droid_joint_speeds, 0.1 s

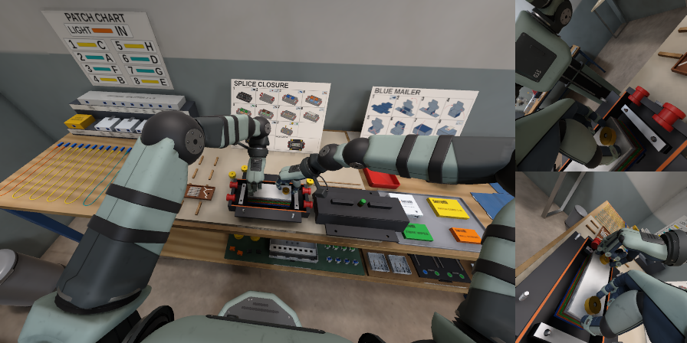R joints 127 28 42 106 15 -21 -77, 482 -56 95, -1 0 -100, 27 96 0, 20, tips 13 16 105, 13 62 105, 5 37 60, -8 34 53. L joints 120 -8 19 64 -13 -91 -146, 480 60 96, 1 0 -100, 100 1 1, 22, tips 12 -16 104, 13 -63 106, 5 -37 59, -8 -34 53. Torso joints 672. Base. Head 6 49. Camera 133 7 582, 65 7 -75, 10 -99 0

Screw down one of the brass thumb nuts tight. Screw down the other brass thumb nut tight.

[-0.06, -0.09, -0.04, -0.22, -0.12, -0.41, -0.38, 0.76, 0.000, 0.000, 0.000, 0.000, 0.000, 0.000, 0.000, 0.000, 0.000, 0.000, 0.000, 0.000, 0.01, 0.42, 0.37, 0.25, 0.42, 0.38, 0.64, 0.76, 0.000, 0.000, 0.000, 0.000, 0.000, 0.000, 0.000, 0.000, 0.000, 0.000, 0.000, 0.000, 0.000, 0.000, 0.000, 0.00, 0.00, 0.00]
